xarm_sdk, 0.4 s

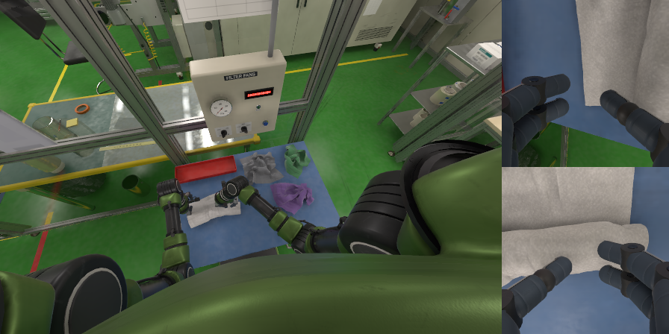R 365 47 879, 0 -1 -100, 0 -100 1, 22, tips 0 -20 145, 12 19 147, -12 19 146. L 419 240 874, 32 -5 -95, -95 0 -32, 25, tips 0 21 145, 12 -21 146, -12 -21 146. Base. Camera 95 -14 1773, 45 -11 -88, -23 -97 0
right.set_servo_cartesian([364.6, 46.9, 879.3, 179.5, 0.2, -0.3])
right.set_gripper_position(148)
right.move_thumb(0.0, -20.2, 145.3)
right.move_index(11.5, 18.9, 146.9)
right.move_middle(-11.5, 18.7, 146.2)
left.set_servo_cartesian([419.3, 240.0, 874.4, -161.6, -2.6, -91.0])
left.set_gripper_position(171)
left.move_thumb(0.0, 21.3, 144.8)
left.move_index(11.5, -21.2, 145.7)
left.move_middle(-11.5, -21.1, 145.9)
base.move(0.0, 0.0, 0.0)

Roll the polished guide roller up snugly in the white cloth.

right.set_servo_cartesian([360.8, 76.7, 869.3, 179.8, 0.2, -0.2])
right.set_gripper_position(147)
right.move_thumb(0.0, -20.3, 145.3)
right.move_index(11.5, 19.0, 146.8)
right.move_middle(-11.5, 18.9, 146.1)
left.set_servo_cartesian([440.6, 248.8, 852.5, -163.8, -2.7, -90.9])
left.set_gripper_position(196)
left.move_thumb(0.0, 23.8, 145.7)
left.move_index(11.5, -22.5, 146.2)
left.move_middle(-11.5, -23.0, 146.5)
base.move(0.1, 0.0, 0.0)
